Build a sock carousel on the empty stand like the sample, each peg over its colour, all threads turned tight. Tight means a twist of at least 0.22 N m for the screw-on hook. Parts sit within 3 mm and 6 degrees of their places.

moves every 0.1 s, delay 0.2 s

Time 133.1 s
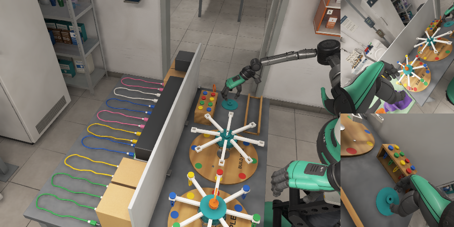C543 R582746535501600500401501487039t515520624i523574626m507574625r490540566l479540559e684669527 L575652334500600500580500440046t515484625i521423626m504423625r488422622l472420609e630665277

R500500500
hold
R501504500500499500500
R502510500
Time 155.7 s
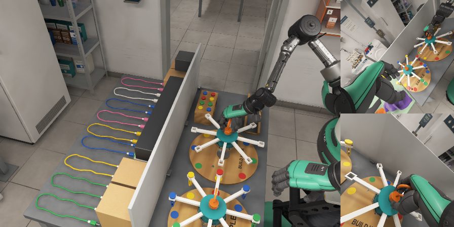C543 R560714446497600500414498551023t515527624i521566625m503564625r487559622l472561609e628628496 L575651334499600500580500440046t515484625i521423626m504423625r488422622l472420609e631665276

R500501497500559499500e466515462
R500501498500559499500
R500502498500558499500
R500502498500558499500e479520472
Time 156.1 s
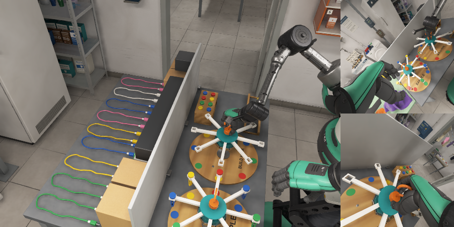C543 R560714446497600502470497595023t515527624i521567625m503565625r487559622l472561609e618630484 L575651333499600500580500440046t515484625i521423626m504423625r488422622l472420609e631665276

R500502499500557499500
R500502499499549498500e489512480
R501503499499541498500e497491468
R501503499499536499500e503477454
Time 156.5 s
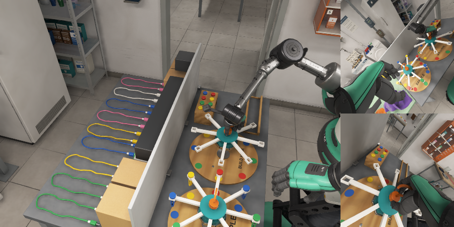C543 R560714446500600503555497584023t516527624i521567625m504564625r487559622l472561609e608640472 L575652333500600500580500440046t515484625i521423626m504423625r488422622l472420609e631665276

R500502499500524500500e503484463
R499501499m501493498
hold
R500502499
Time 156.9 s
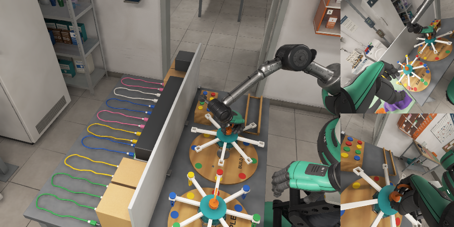C543 R560714446501600504580497560023t516527624i521567625m504564625r487559622l472561609e609634459 L575652333500600500580500440046t515484625i521423626m504423625r488422622l472420609e631665276

R500502499t501519494i500486496m500494497
R500501499t500507498i500495499m500498499
Rt500499500i500501500m500501500
Rt500499500m500501500r500502500l500502500
